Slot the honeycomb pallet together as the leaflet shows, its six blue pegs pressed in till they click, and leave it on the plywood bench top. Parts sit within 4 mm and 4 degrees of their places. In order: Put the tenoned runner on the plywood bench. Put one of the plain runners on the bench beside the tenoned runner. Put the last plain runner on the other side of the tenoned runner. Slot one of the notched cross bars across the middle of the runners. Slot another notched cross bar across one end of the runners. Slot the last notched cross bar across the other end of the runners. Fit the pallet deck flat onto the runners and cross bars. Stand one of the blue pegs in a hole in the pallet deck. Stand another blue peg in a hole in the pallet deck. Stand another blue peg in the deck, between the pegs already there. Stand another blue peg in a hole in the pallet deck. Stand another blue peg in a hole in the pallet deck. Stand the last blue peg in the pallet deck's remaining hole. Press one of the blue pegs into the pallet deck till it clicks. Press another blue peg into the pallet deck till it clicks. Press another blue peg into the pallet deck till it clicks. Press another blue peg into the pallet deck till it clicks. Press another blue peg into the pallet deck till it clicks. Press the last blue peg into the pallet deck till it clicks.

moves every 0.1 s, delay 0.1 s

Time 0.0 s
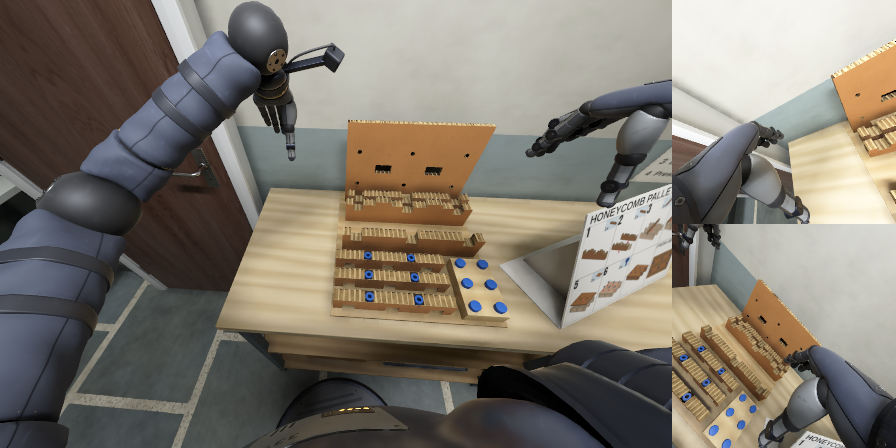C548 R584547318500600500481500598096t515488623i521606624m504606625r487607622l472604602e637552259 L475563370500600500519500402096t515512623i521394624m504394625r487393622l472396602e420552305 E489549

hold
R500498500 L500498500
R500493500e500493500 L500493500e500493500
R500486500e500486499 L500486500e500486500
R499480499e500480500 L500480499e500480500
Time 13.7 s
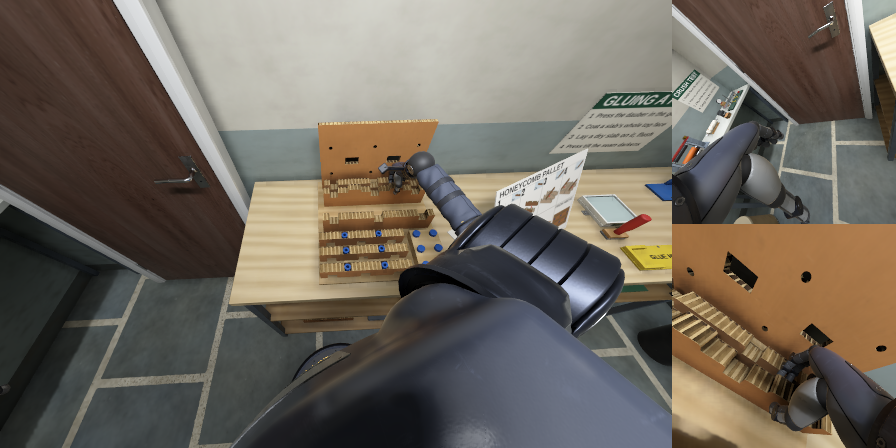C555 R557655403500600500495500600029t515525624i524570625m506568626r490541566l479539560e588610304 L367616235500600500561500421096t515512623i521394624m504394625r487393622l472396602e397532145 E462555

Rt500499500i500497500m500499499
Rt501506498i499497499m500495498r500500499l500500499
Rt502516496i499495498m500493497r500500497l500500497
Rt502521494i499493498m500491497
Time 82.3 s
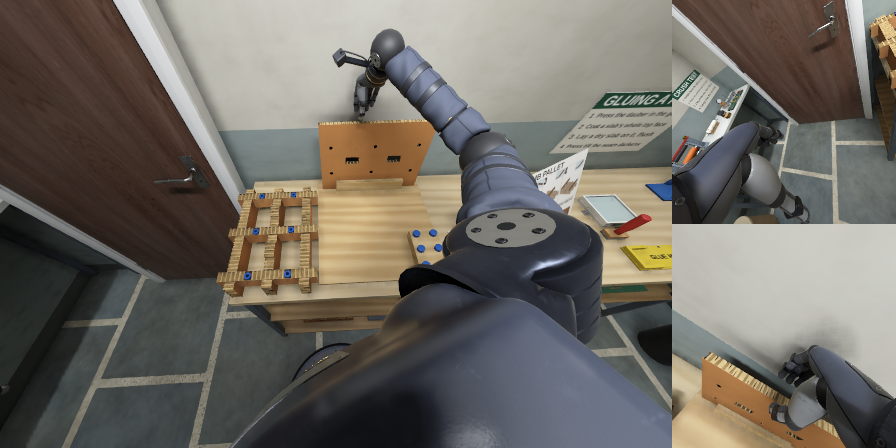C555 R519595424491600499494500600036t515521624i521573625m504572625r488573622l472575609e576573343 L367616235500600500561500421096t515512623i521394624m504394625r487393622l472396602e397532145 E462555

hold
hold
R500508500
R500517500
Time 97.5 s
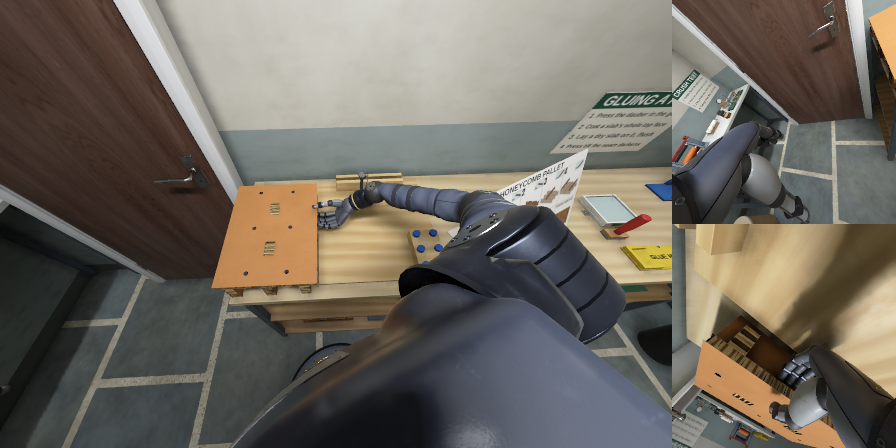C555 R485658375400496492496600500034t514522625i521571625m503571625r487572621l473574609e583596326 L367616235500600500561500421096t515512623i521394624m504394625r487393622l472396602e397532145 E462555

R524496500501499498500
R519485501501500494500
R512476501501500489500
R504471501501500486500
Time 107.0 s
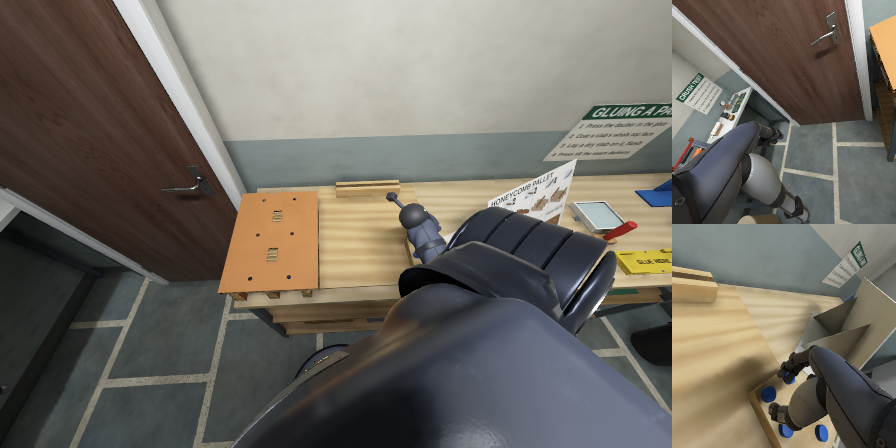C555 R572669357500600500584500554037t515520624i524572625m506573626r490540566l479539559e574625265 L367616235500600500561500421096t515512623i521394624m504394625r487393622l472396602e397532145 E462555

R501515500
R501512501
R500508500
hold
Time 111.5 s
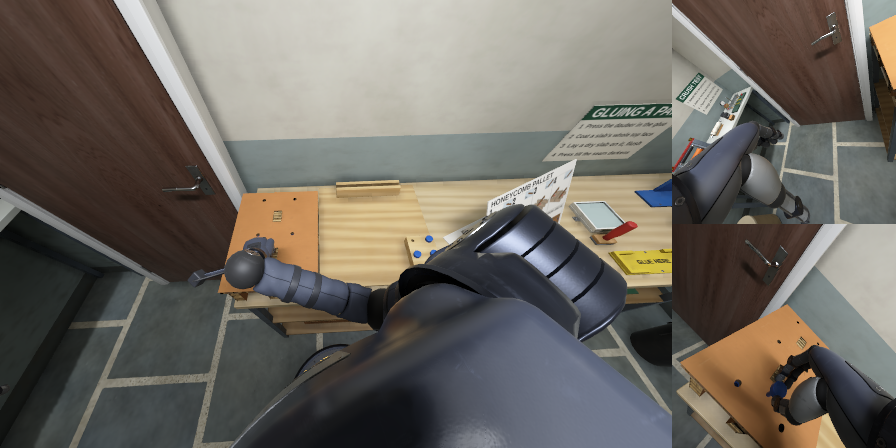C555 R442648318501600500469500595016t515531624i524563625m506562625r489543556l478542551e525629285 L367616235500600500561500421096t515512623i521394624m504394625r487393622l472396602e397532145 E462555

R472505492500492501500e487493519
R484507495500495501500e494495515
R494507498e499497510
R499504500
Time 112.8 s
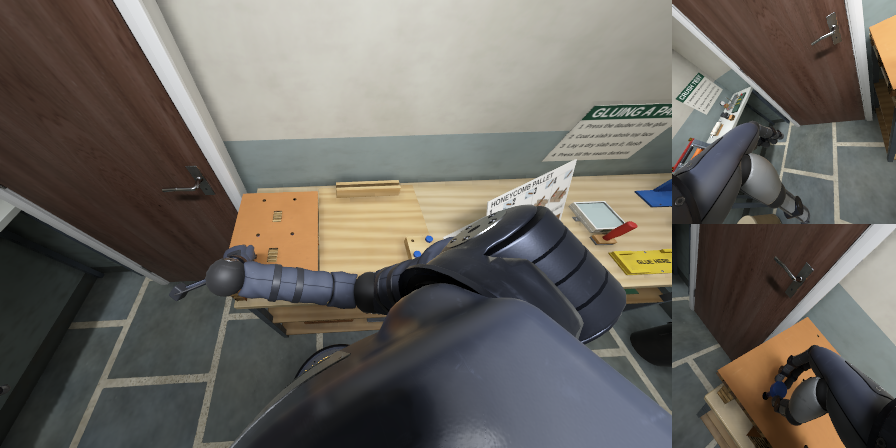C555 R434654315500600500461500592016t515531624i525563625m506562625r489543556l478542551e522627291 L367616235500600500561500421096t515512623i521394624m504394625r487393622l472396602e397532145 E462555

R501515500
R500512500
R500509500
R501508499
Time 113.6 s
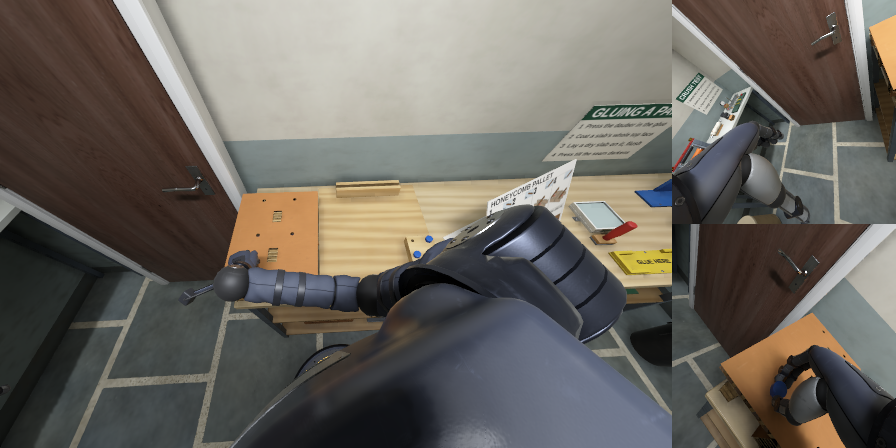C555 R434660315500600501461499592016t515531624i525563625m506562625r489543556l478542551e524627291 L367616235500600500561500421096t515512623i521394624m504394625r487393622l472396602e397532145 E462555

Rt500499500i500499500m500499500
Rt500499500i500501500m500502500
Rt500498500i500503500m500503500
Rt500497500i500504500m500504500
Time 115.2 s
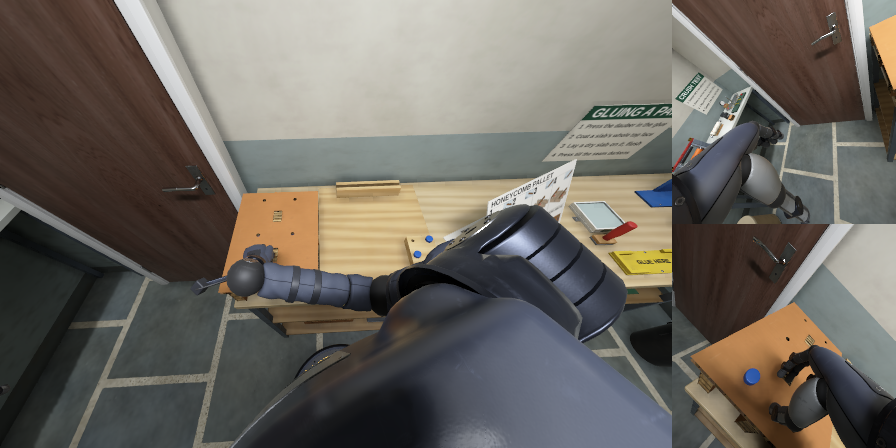C555 R451654318500600500477500597037t515521624i524573626m506573625r490540565l479540559e537630289 L367616235500600500561500421096t515512623i521394624m504394625r487393622l472396602e397532145 E462555

R554504511500516499500
R554504511500516500500e539499493
R554505510500516500500e539497494
R554504510500516499500e538496492
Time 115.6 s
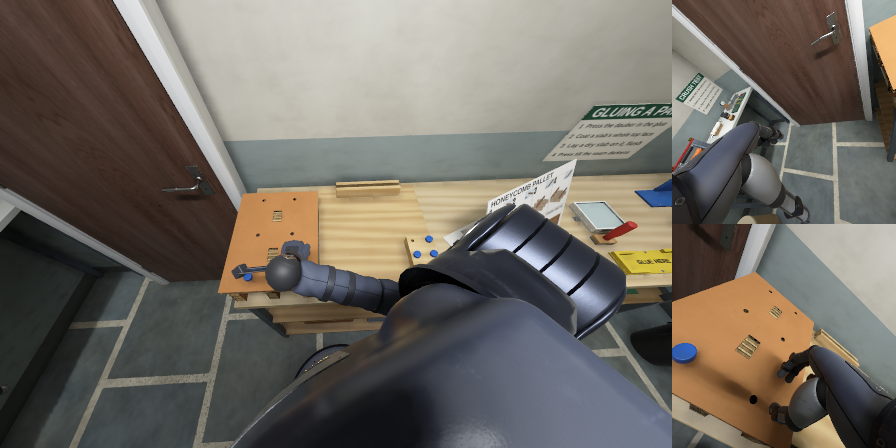C555 R475656323500600500501500600037t515521624i524572626m506573625r490540566l478539560e555630286 L367616235500600500561500421096t515512623i521394624m504394625r487393622l472396602e397532145 E462555

R554504511500516499500e537494490
R554504511500516500500e537491489
R554505510500515500500e537489488
R554505510500515499500e535488488
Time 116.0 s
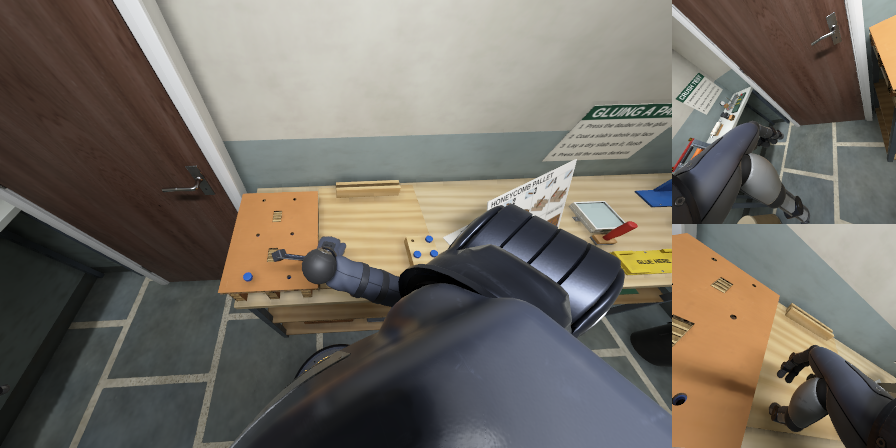C555 R499658328499600500525500597037t515521624i524572626m506573625r490540566l478539560e572626281 L367616235500600500561500421096t515512623i521394624m504394625r487393622l472396602e397532145 E462555

R554504511500516499500e533487488
R554504511500516499500e532485488
R554504510500516499500e530484487
R554504510500516500500e528483486
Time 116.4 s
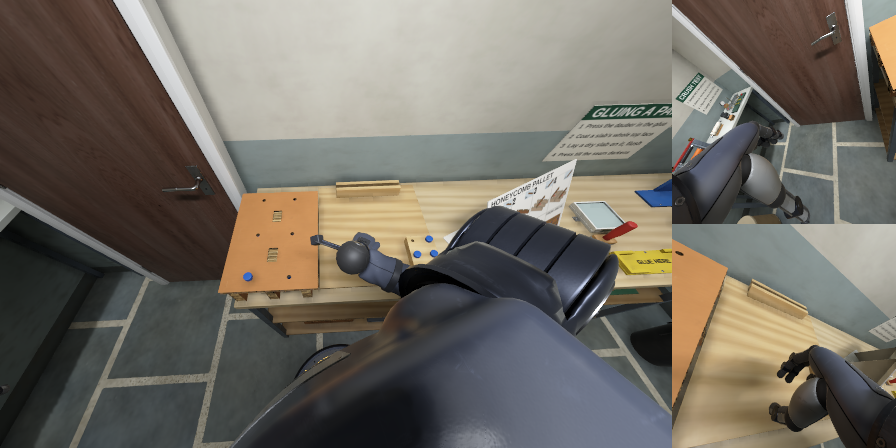C555 R523660332500600500548500588037t515521624i524572626m506573625r490540566l478539560e586619275 L367616235500600500561500421096t515512623i521394624m504394625r487393622l472396602e397532145 E462555

R554504511500515500500e525483485
R554504511500515499500e522483486
R554504510500516499500e518485486
R553504510501516499500e515486487
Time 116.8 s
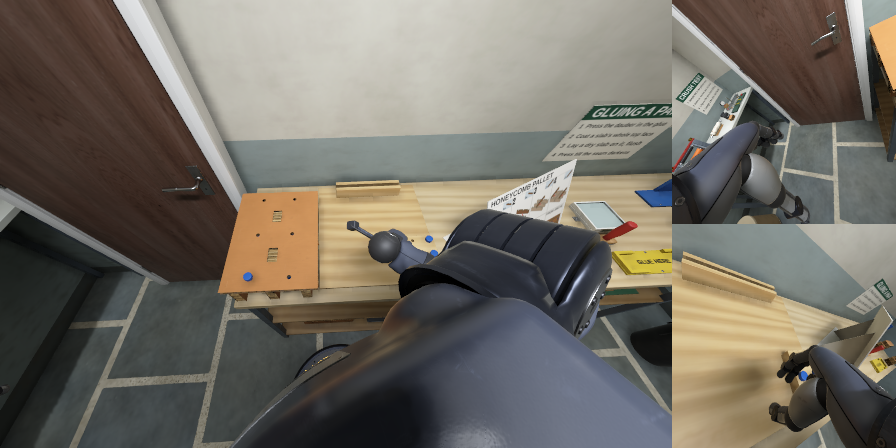C555 R547662337500600499567501574037t515521624i524572626m506573625r490540566l478539560e596612269 L367616235500600500561500421096t515512623i521394624m504394625r487393622l472396602e397532145 E462555

R550504510500515499500e512489489
R543505509500512500500e508492491
R535508507500510500500e505495493
R524509504500507499500
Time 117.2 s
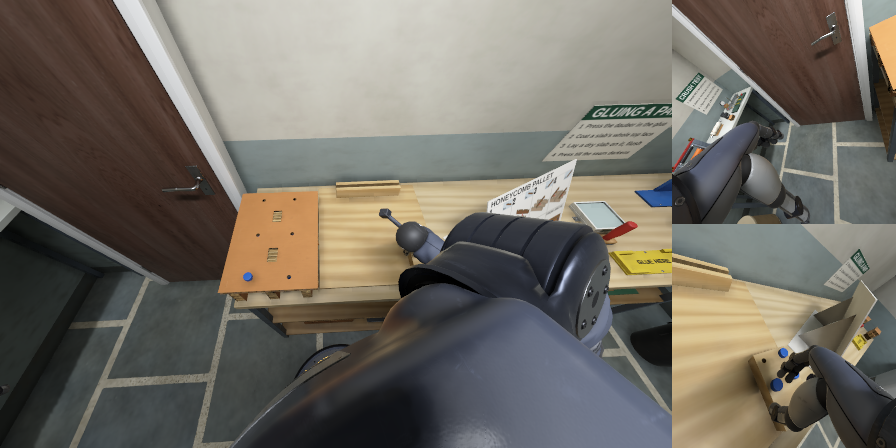C555 R568664341500600499581501559037t515521624i524572626m506573625r490540566l478539560e600607264 L367616235500600500561500421096t515512623i521394624m504394625r487393622l472396602e397532145 E462555

R511508502
R503506500500501500500
R500503500
R500501500
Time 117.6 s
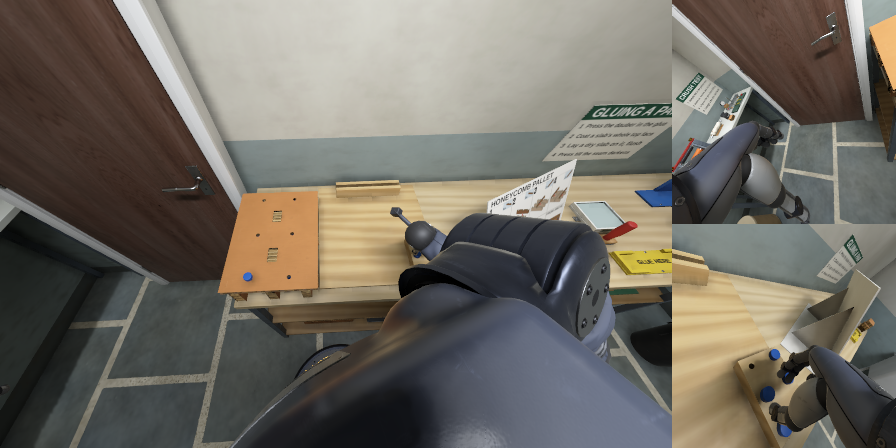C555 R573667342500600499584501554037t515521624i524572626m506573625r490540566l478539560e600608264 L367616235500600500561500421096t515512623i521394624m504394625r487393622l472396602e397532145 E462555

hold
hold
hold
R499508500501500500500
R499516500
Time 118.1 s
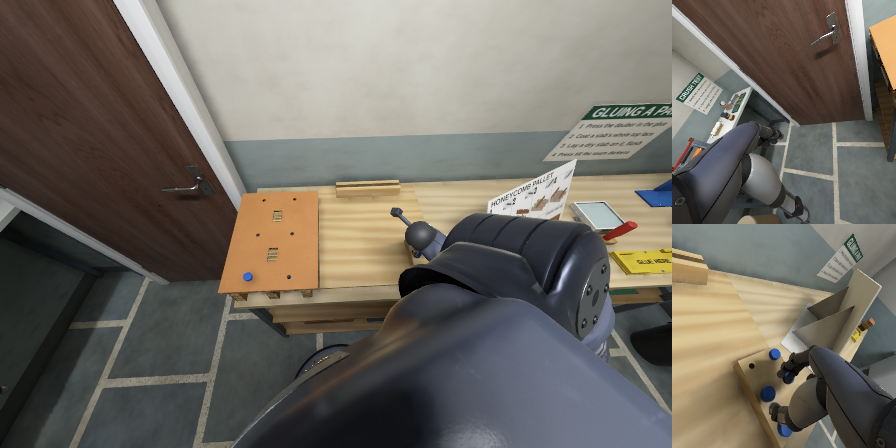C555 R573667342500600500584500555037t515521624i524572626m506573625r490540566l478539560e599608263 L367616235500600500561500421096t515512623i521394624m504394625r487393622l472396602e397532145 E462555

R500517500
R500515501
R500512501e498502503
R500508500
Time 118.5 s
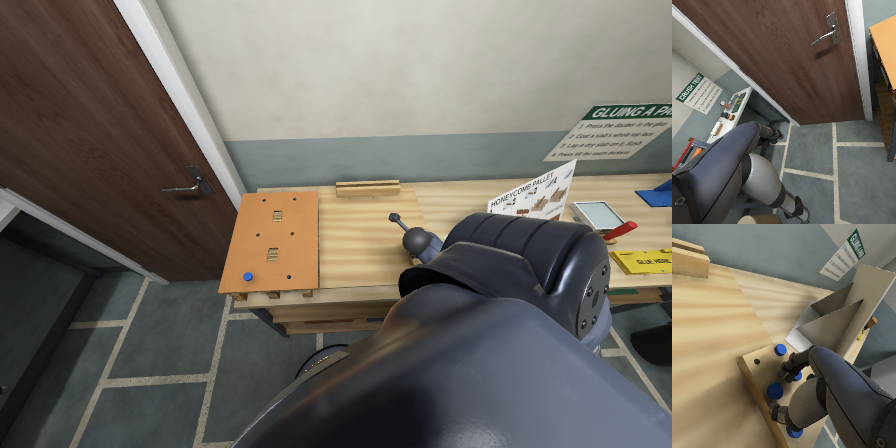C555 R573675342500600500584500554037t515521624i524572626m506573625r490540566l478539560e598610263 L367616235500600500561500421096t515512623i521394624m504394625r487393622l472396602e397532145 E462555

hold
R500501500
hold
hold
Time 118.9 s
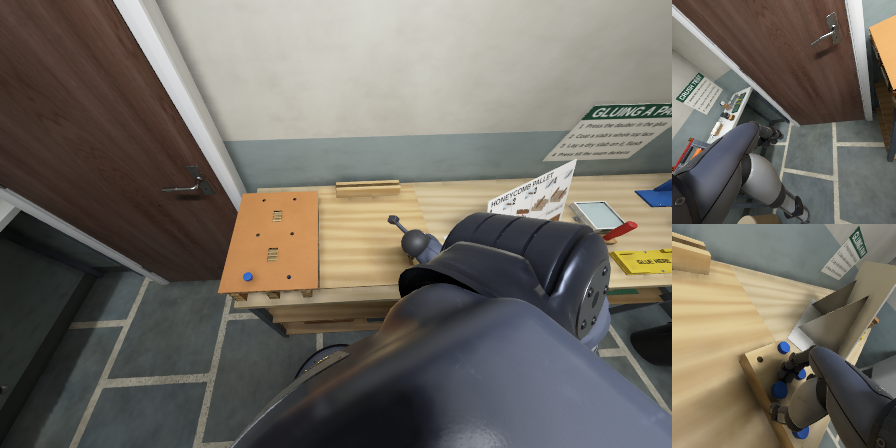C555 R573676342500600500584500555037t515521624i524572626m506573625r490540566l478539560e598610264 L367616235500600500561500421096t515512623i521394624m504394625r487393622l472396602e397532145 E462555

Rt500508501i500491500m500492501
Rt500511501i500487500m500489501
Rt500512500i500487500m500488500
Rt500506499m500494499
Rt501506498i499497499m500498499
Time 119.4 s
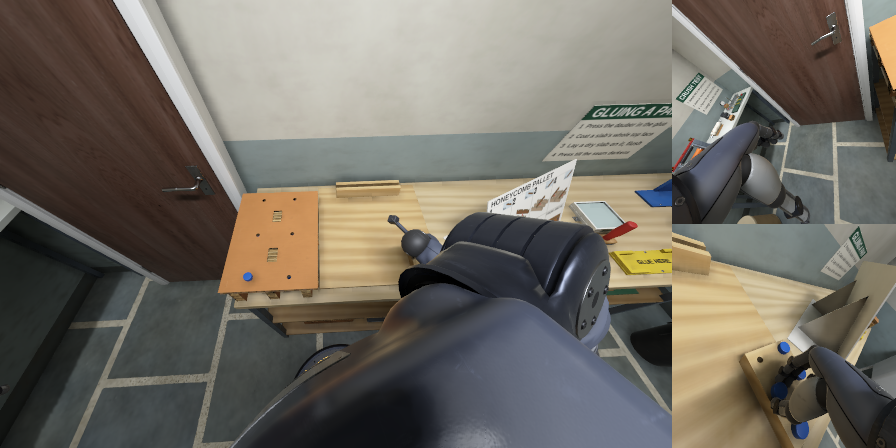C555 R573676342500600500584500555019t515528625i524562626m506563626r490540566l478539560e598610264 L367616235500600500561500421096t515512623i521394624m504394625r487393622l472396602e397532145 E462555

Rt502513496i499494497m500495497r500501498l501501498
Rt502521493i498491496m500492496r500500497
Rt502522493i498489496m500490496r500500497l501501497
R500495500t502521493r500500497
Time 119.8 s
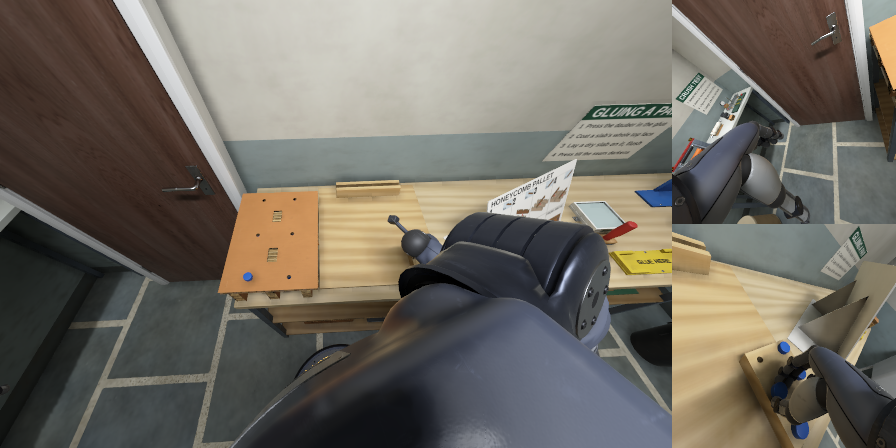C555 R573676342500600500584500555017t515530624i524561626m506563625r490540564l479540558e598610263 L367616235500600500561500421096t515512623i521394624m504394625r487393622l472396602e397532145 E462555

R501485500r500500497l500500498
R500474500r500500497l500500498
R498466501e508493504
R492461503500497499500r500501497l500501498e508493510
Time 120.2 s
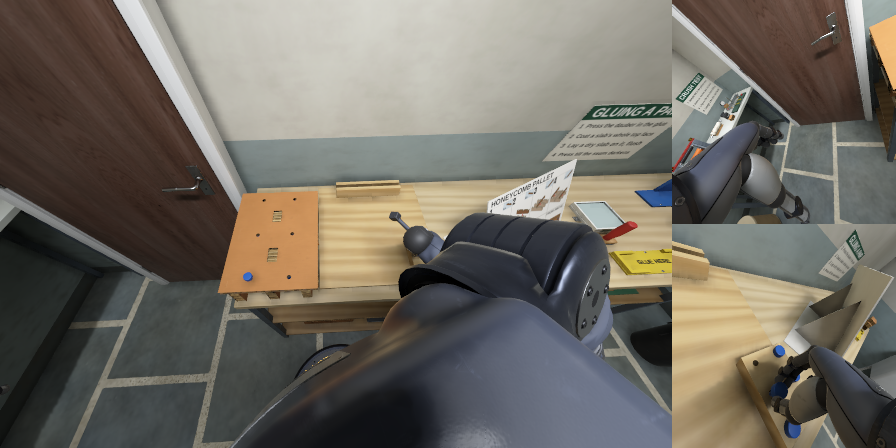C555 R573668342500600500584500554017t515530624i524561626m507563625r490540560l479540555e600608264 L367616235500600500561500421096t515512623i521394624m504394625r487393622l472396602e397532145 E462555

R484457506500494499500e506495515
R473461510500491500500r500501497l500501498e501500524
R462472514499487500500e496505533
R455483517499484500500r500501498l500501498e490508538
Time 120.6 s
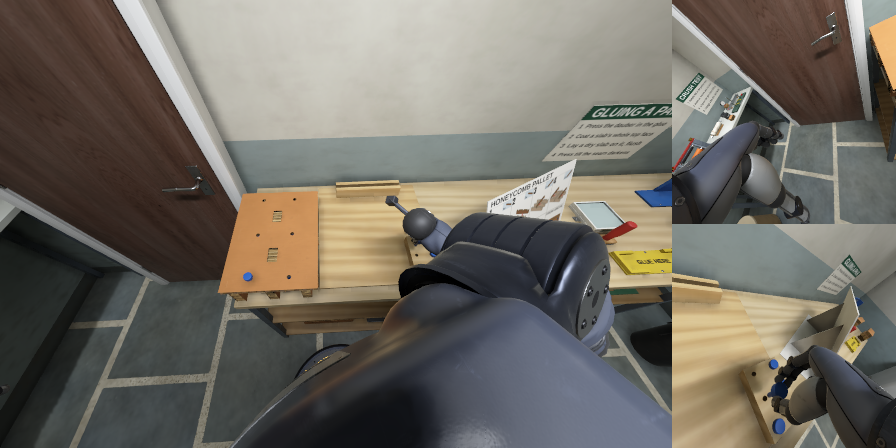C555 R563651345500600501577499563017t515530624i524561626m507563625r490541557l478541553e601607274 L367616235500600500561500421096t515512623i521394624m504394625r487393622l472396602e397532145 E462555

R451492519500483500500e486509538
R450498519500483501500e482510536
R451500519500482501500r499502499e479509534
R450500519500482501500e477509532
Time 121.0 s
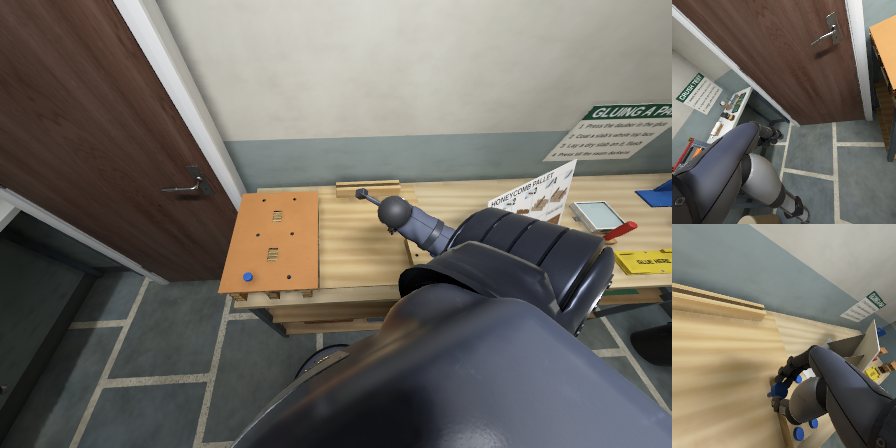C555 R542647353501600500558500581017t515530624i524561626m507563625r490542556l478542551e593612290 L367616235500600500561500421096t515512623i521394624m504394625r487393622l472396602e397532145 E462555

R450500519500482500500
R450501518500482500500
R450501518500483501500
R450500518500483501500
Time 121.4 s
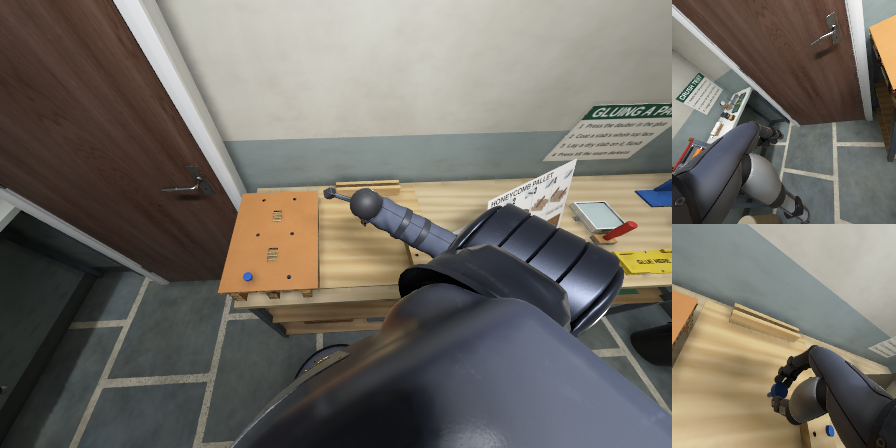C555 R520648362501600500534499594017t515530624i524561626m507563625r490543555l478542551e580615303 L367616235500600500561500421096t515512623i521394624m504394625r487393622l472396602e397532145 E462555

R450500518500482501500
R450500519500482501500
R450501518500482501500e470499522
R450501518500482501500e470497521
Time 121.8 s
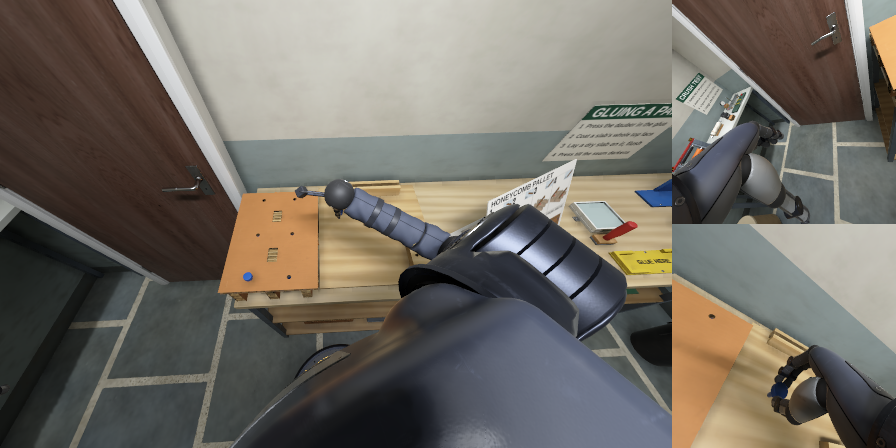C555 R498647370501600500508500600017t515530624i524561626m507563625r490543555l478542551e566616314 L367616235500600500561500421096t515512623i521394624m504394625r487393622l472396602e397532145 E462555

R450500518500483501500e468496519
R450500518500483501500
R450501518500482501500
R450501518500482501500
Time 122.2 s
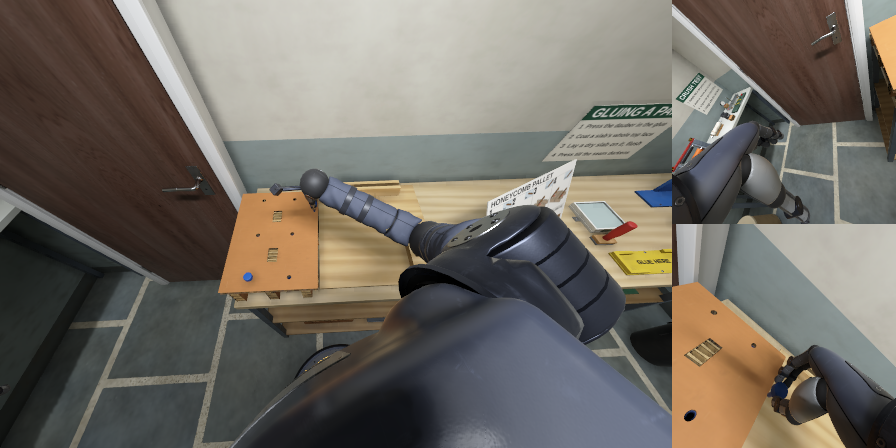C555 R476648378501600500481500598017t515530624i524561626m507563625r490543555l478542551e551614322 L367616235500600500561500421096t515512623i521394624m504394625r487393622l472396602e397532145 E462555

R450500518500483501500
R450501519500483501500
R450501518500482501500
R452501517500483501500
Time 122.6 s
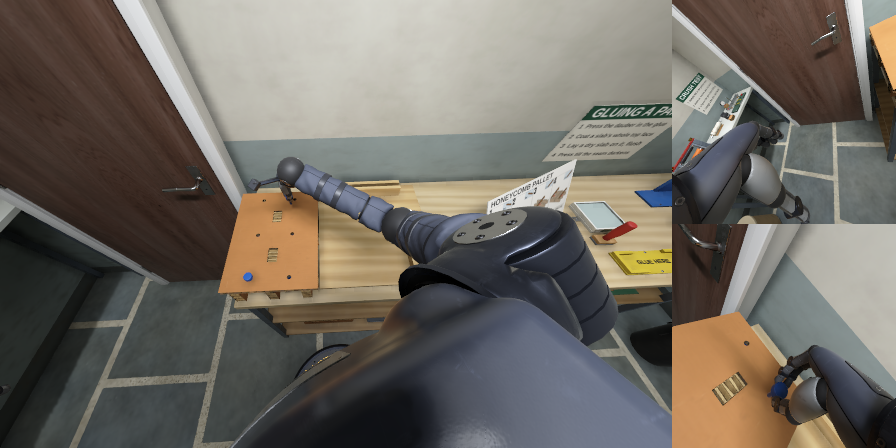C555 R454648387501600500455500589017t515530624i524561626m507563625r490543555l478542551e533608329 L367616235500600500561500421096t515512623i521394624m504394625r487393622l472396602e397532145 E462555

R455502516500484501500
R460504514500486501500
R468506511500489501500
R479508507500492501500
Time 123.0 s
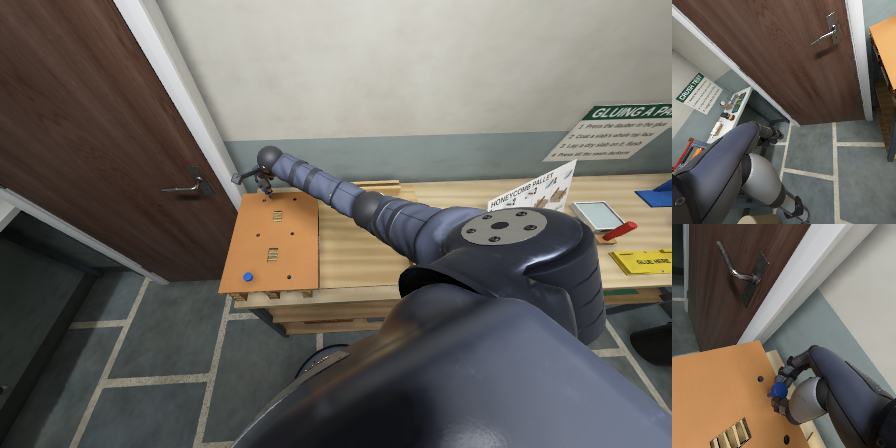C555 R435649394501600500436501577017t515530624i524561626m507563625r490543555l478542551e516599332 L367616235500600500561500421096t515512623i521394624m504394625r487393622l472396602e397532145 E462555

R489509503
R496507500500499501500
hold
hold
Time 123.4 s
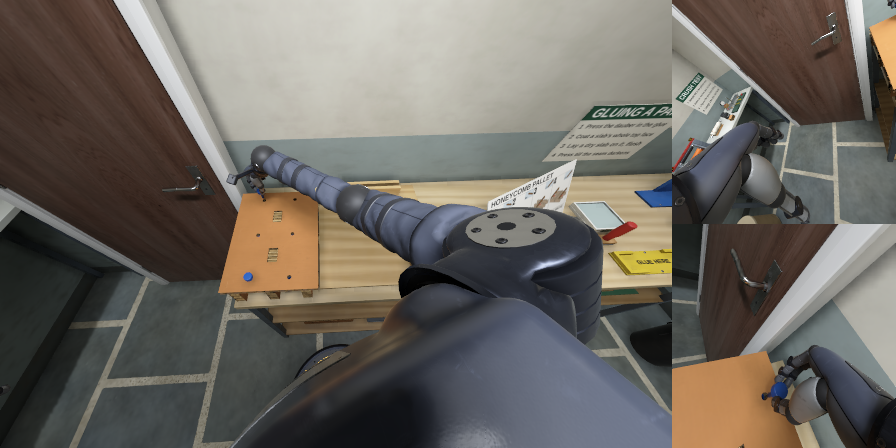C555 R430652395500600500432500573017t515530624i524561626m507563625r490543555l478542551e513597332 L367616235500600500561500421096t515512623i521394624m504394625r487393622l472396602e397532145 E462555

R500501500
hold
hold
hold
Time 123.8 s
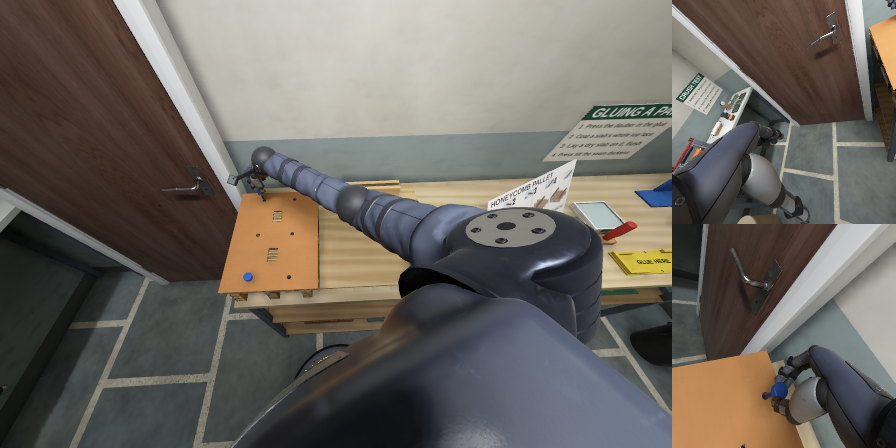C555 R430652395500600500432500573017t515530624i524561626m507563625r490543555l478542551e513597332 L367616235500600500561500421096t515512623i521394624m504394625r487393622l472396602e397532145 E462555

R500507500t503523492i498487496m499488495
R499514500t503524492
R499517500
R500515500
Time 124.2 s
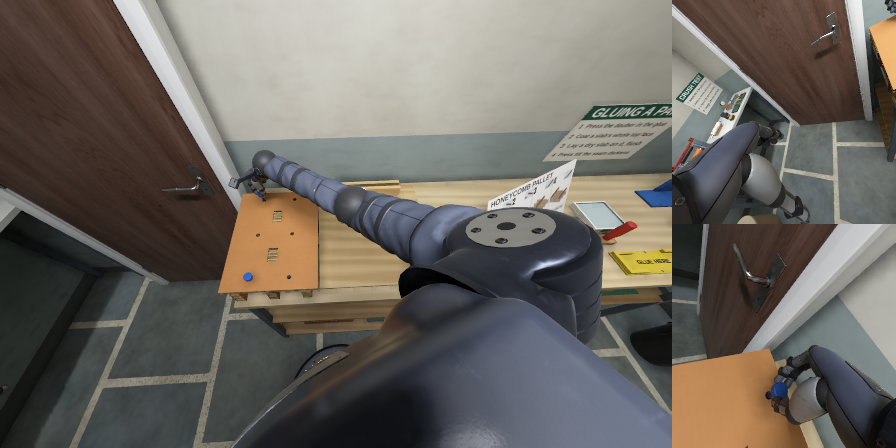C555 R430657395500600500432500573016t515530624i525561626m506562625r490543555l478542551e510598331 L367616235500600500561500421096t515512623i521394624m504394625r487393622l472396602e397532145 E462555

R501512500
R501510499
R502510500
hold
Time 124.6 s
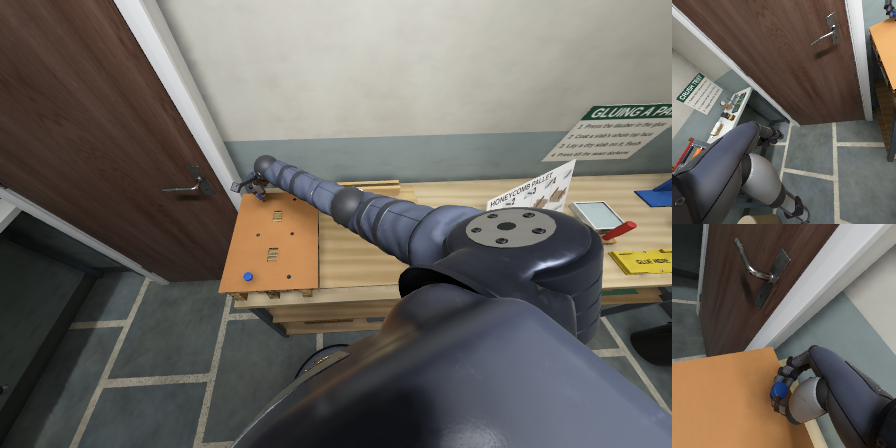C555 R430660396500600501432499573016t515530624i525561626m506562625r490543555l478542551e509598331 L367616235500600500561500421096t515512623i521394624m504394625r487393622l472396602e396532146 E462555

hold
R501504500
Rt503518494i498490496m500491496
Rt501506499i499497499m500497499
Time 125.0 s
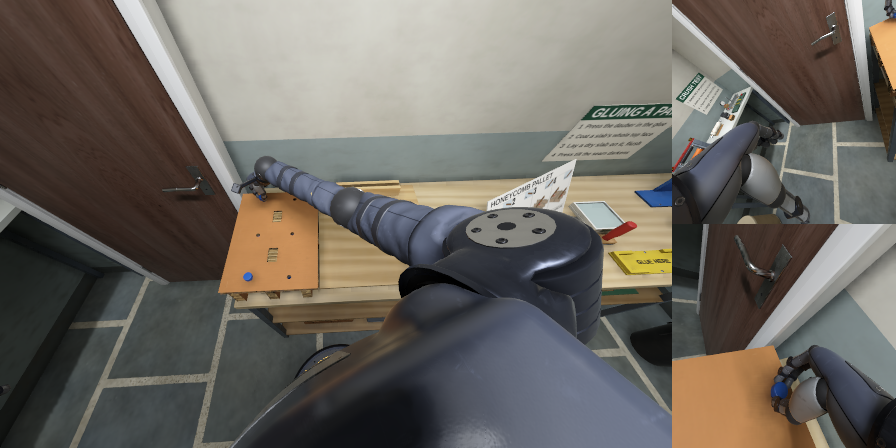C555 R430660396500600500432500573016t515530624i525561626m506562625r490543555l478542551e509598330 L367616235500600500561500421096t515512623i521394624m504394625r487393622l472396602e397532145 E462555

Rt500499500i500501500m500501500
Rt500498500i500502500m500502500
Rt500497500i500503500m500503500
Rt500497500i500504500m500504500
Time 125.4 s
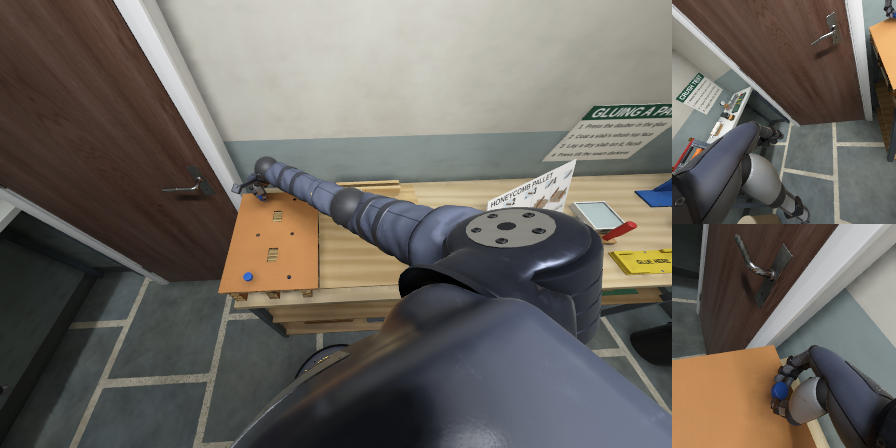C555 R430661395500600500432500573022t515527625i525563626m506565625r490543555l478542551e509598330 L367616235500600500561500421096t515512623i521394624m504394625r487393622l472396602e397532145 E462555

Rt500492500i500512500m500509500r500498504l501498503
Rt500494500i499509500m500507500l500499503
Rr500498507l501498505
Rt500499500r500500504l500499503
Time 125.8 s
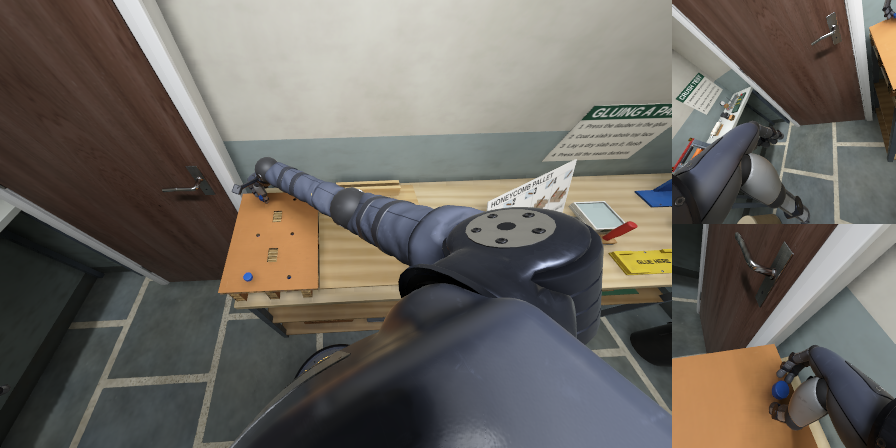C555 R430661395500600500432500573037t515521625i524573626m506573625r490541560l478540555e509598330 L367616235500600500561500421096t515512623i521394624m504394625r487393622l472396602e397532145 E462555

R501498500r500500502l500500503
R503489500500501500500i500499500r500500502l500500502
R509479498500503500500
R522476495500507500500r500500502l501500501
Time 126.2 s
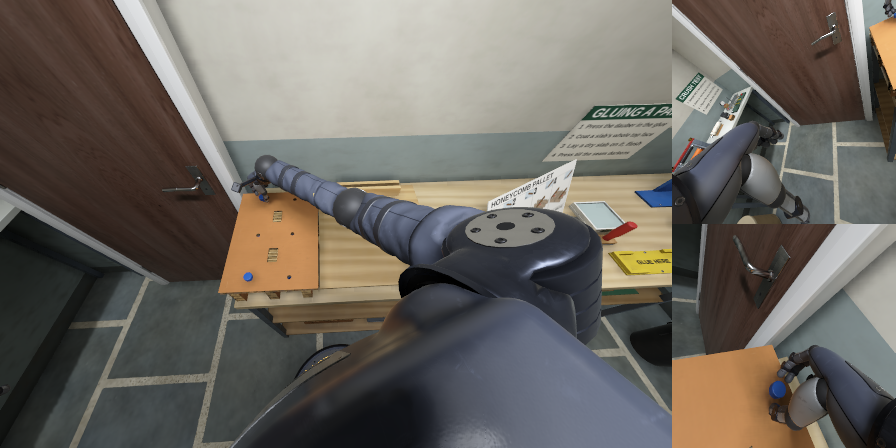C555 R432656395500600500433500575037t515520625i524573626m506573625r490541564l478540558e513599330 L367616235500600500561500421096t515512623i521394624m504394625r487393622l472396602e397532145 E462555

R536479492500511500500r500500502l501500501e543517503
R546488489500514500500
R551497488500516500500r500499501l500499501
R553503487499517500500
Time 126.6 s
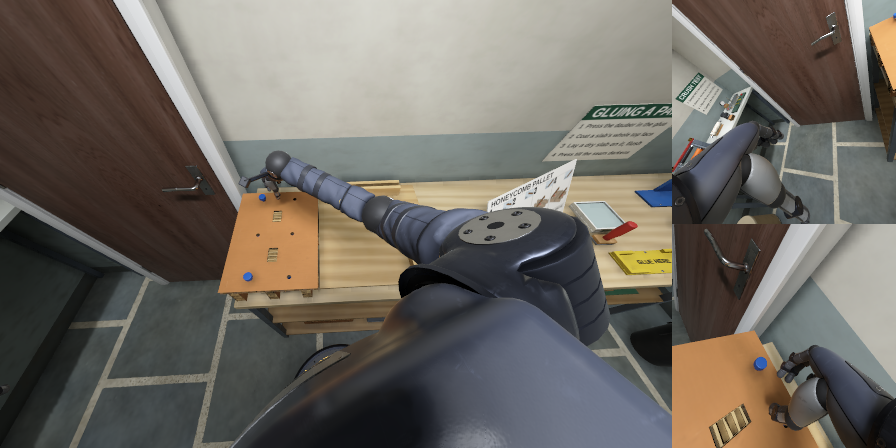C555 R450650390500600501450499586037t515520625i524572626m506573625r490541566l479539559e533608329 L367616235500600500561500421096t515512623i521394624m504394625r487393622l472396602e397532145 E462555

R554505487499517500500
R554506487499517499500
R554506488499517499500
R553506488500517500500
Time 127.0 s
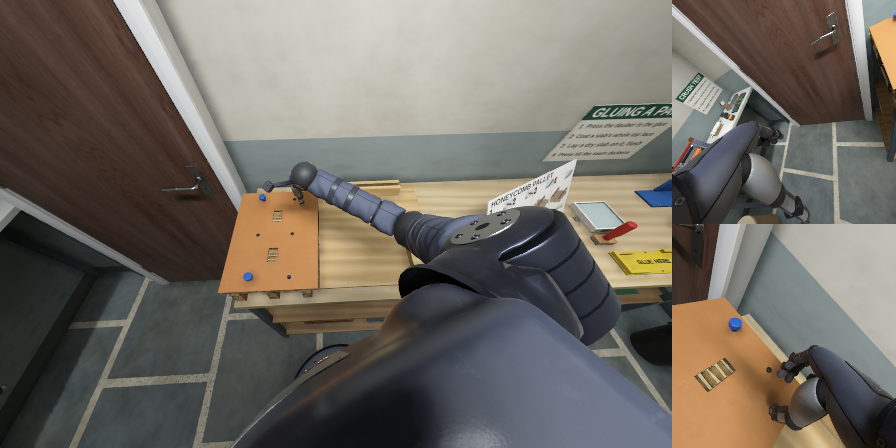C555 R474652385500600500474500596037t515520625i524572626m506573625r490540566l478539560e552613323 L367616235500600500561500421096t515512623i521394624m504394625r487393622l472396602e397532145 E462555

R554506488500517500500
R554506487499517499500e537501484
R553506487499518499500e536498484
R553506488500518500500
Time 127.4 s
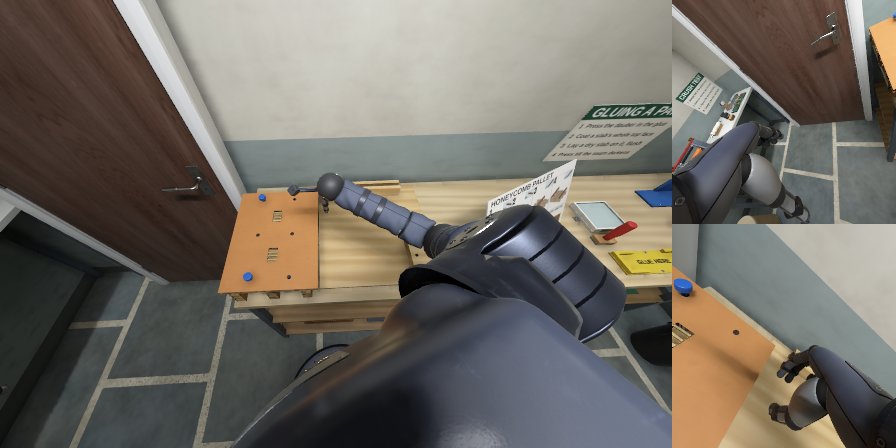C555 R497655379500600500500500600037t515520625i524572626m506573625r490540566l478539560e569614315 L367616235500600500561500421096t515512623i521394624m504394625r487393622l472396602e397532145 E462555

R553506488500517500500
R553505488499517499500
R553505488499517499500
R553506487500517499500
